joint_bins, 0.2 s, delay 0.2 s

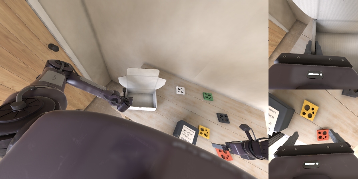R joints 90 108 -116 116 -59 -10 69, 282 -470 896, 11 2 -99, 42 -91 2, 110. L joints 61 48 -119 114 -15 -73 132, 404 199 814, 61 22 -76, 26 -96 -7, 12. Torso joints 804. Base. Camera 115 22 1499, 48 17 -86, 34 -94 0

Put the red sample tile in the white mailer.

123 124 127 113 128 134 117 255 128 128 127 128 128 128 128 23 128 128 128 128
